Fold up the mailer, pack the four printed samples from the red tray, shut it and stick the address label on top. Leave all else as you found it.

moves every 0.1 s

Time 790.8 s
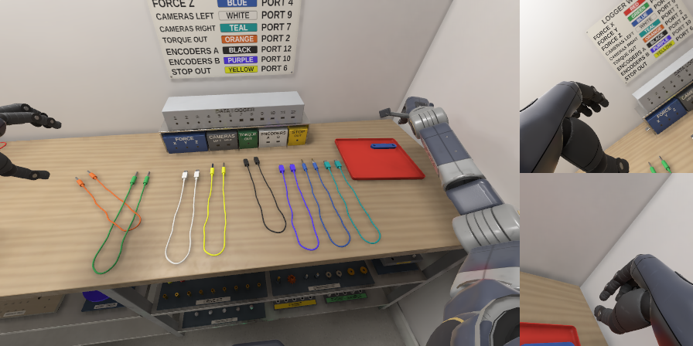C544 R630591420525580555534440572001t515535624i516558625m506544575r490541566l479539559e605578296 L402554326505576564493565424079t515501624i521406626m504406625r487406622l473406607e380566205 E495544

R500519499e499520501 L500519498e499519501
R500516499e500519501 L500517499e499517502
R500509499e500513501 L500510499e498511502
hold
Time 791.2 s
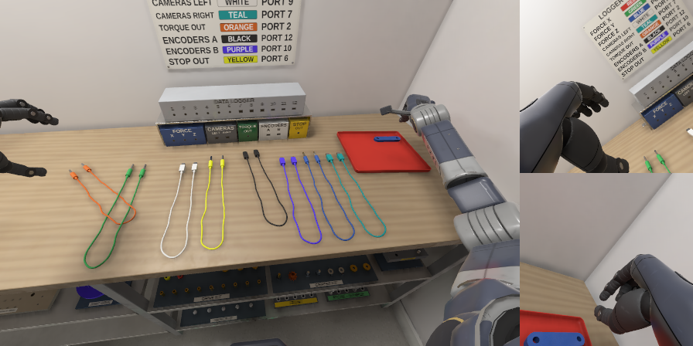C544 R630590420525580555534440572001t515535624i516558625m506544575r490541566l479539559e605578296 L402552326506576564493565424079t515501624i521406626m504406625r487406622l473406607e380565205 E495544

hold
R500499498
hold
hold
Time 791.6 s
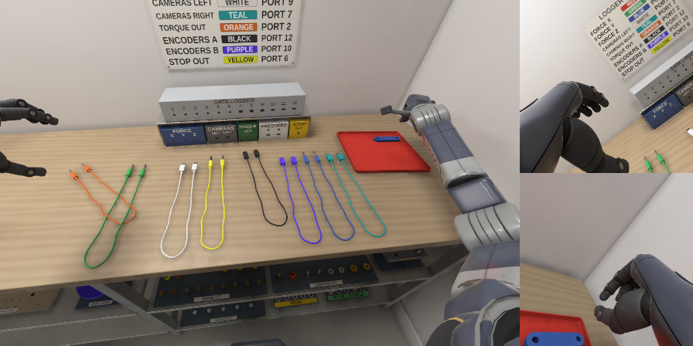C544 R630589420525580555534440572001t515535624i516558625m506544575r490541566l479539559e605578296 L402552326505576564493565424079t515501624i521406626m504406625r487406622l473406607e380565205 E495544

R498512503
R496524507500499500500
R496530508
R497528507
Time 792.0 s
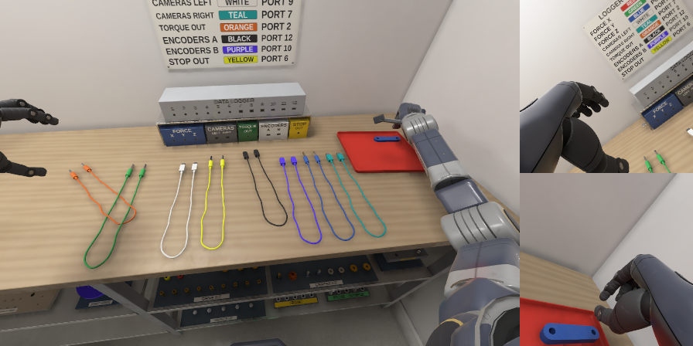C544 R629600424525580555533440573001t515535624i516558625m506544575r490541566l479539559e602581298 L402552326506576564493565424079t515501624i521406626m504406625r487406622l473406607e380565205 E495544

R497524506
R497520504
R499516502
R500513500
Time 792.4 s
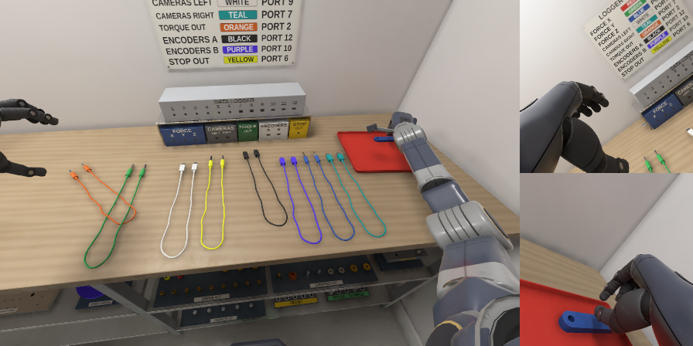C544 R628608426525580555533440573001t515535624i516558625m506544575r490541566l479539559e597584300 L402552326505576564493565424079t515501624i521406626m504406625r487406622l473406607e380565205 E495544

R499512500
R499511500
R500506500
hold
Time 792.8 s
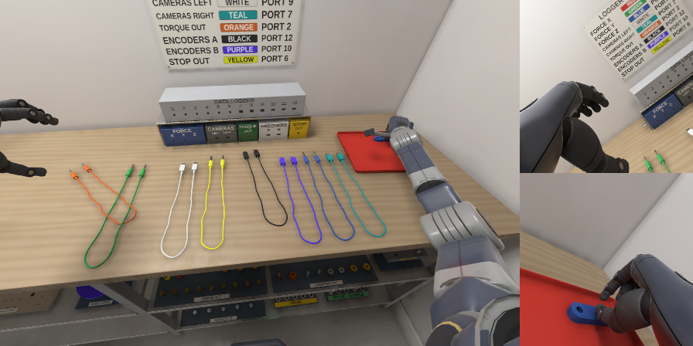C544 R628612426525580555533440573000t515537624i516558625m506544575r490541566l479539559e596585301 L402552326506576564493565424079t515501624i521406626m504406625r487406622l473406607e380565205 E495544

Rt500498501
Rt500497501
hold
R500501498t500496502
R498502496t500495502
R494502493
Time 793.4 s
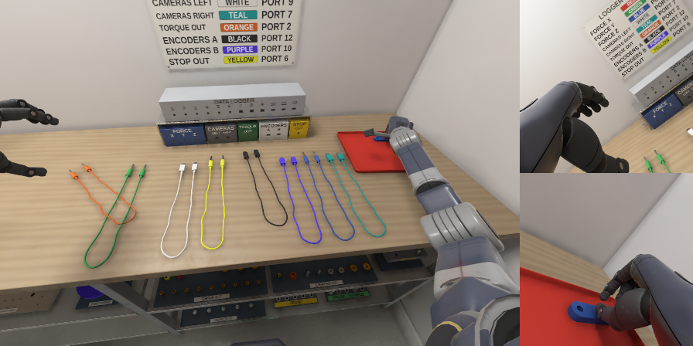C544 R627612426525580555533440573000t515539624i516558625m506544575r490541566l479539559e596586301 L402552326506576564493565424079t515501624i521406626m504406625r487406622l473406607e380565205 E495544

R490502490t500493501
R487502488
R486502487t499492502
R486502487t499491502e505510488
